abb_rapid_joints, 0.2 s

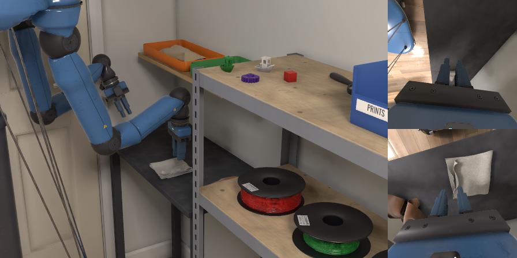R joints -12 15 95 4 -109 17, 511 -109 87, 1 7 -100, 7 100 7, 26. L joints 19 2 119 26 -109 -101, 464 253 145, 29 -34 -90, 95 0 30, 17. Torso joints 672. Base. Camera -366 -1725 899, 47 81 -36, 86 -50 0
T_ROB_R: MoveAbsJ [-12.1,14.8,95.4,3.8,-109.0,17.2], vmax, fine, tool0;
T_ROB_R: g_MoveTo 25.7;
T_ROB_L: MoveAbsJ [19.5,1.7,119.0,26.0,-108.8,-101.4], vmax, fine, tool0;
T_ROB_L: g_MoveTo 16.9;
Set_torso [672.3];
Set_base [0.0,0.0,0.0];

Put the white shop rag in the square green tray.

T_ROB_R: MoveAbsJ [-12.6,14.6,93.8,3.7,-107.2,17.5], vmax, fine, tool0;
T_ROB_R: g_MoveTo 50.7;
Set_base [0.1,0.0,0.0];
